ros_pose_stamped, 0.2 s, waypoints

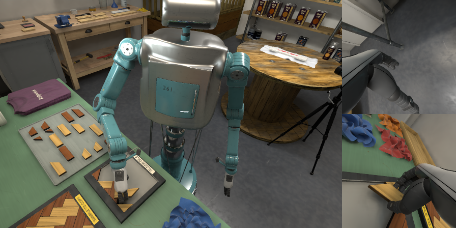R 486 -130 862, -1 1 -100, 94 34 0, 32, tips 15 22 125, 24 68 126, 6 69 125. L 152 391 575, -34 24 -91, -94 -1 34, 96, tips 15 12 123, 21 -106 124, 4 -106 125. Base. Camera 835 100 1680, -74 -12 -66, -22 97 7
right_pose: {position: {x: 0.4864, y: -0.1303, z: 0.8624}, orientation: {x: -0.574, y: -0.819, z: -0.002, w: 0.006}}
right_gripper: {position: 0.0319}
right_thumb: {thumb_x: 0.0150, thumb_y: 0.0216, thumb_z: 0.1245}
right_index: {index_x: 0.0239, index_y: 0.0682, index_z: 0.1259}
right_middle: {middle_x: 0.0064, middle_y: 0.0689, middle_z: 0.1249}
left_pose: {position: {x: 0.1520, y: 0.3911, z: 0.5754}, orientation: {x: 0.678, y: -0.704, z: -0.208, w: 0.039}}
left_gripper: {position: 0.0960}
left_thumb: {thumb_x: 0.0152, thumb_y: 0.0120, thumb_z: 0.1231}
left_index: {index_x: 0.0212, index_y: -0.1057, index_z: 0.1242}
left_middle: {middle_x: 0.0041, middle_y: -0.1062, middle_z: 0.1253}
base: {forward: 0.0000, left: 0.0000, turn_left: 0.000}

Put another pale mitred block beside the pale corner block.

right_pose: {position: {x: 0.4949, y: -0.1165, z: 0.8534}, orientation: {x: -0.609, y: -0.793, z: -0.004, w: -0.003}}
right_gripper: {position: 0.0171}
right_thumb: {thumb_x: 0.0159, thumb_y: 0.0276, thumb_z: 0.1238}
right_index: {index_x: 0.0234, index_y: 0.0643, index_z: 0.1252}
right_middle: {middle_x: 0.0063, middle_y: 0.0670, middle_z: 0.1242}
left_pose: {position: {x: 0.1519, y: 0.3910, z: 0.5755}, orientation: {x: 0.678, y: -0.704, z: -0.208, w: 0.039}}
base: {forward: 0.0000, left: -0.0002, turn_left: 0.000}
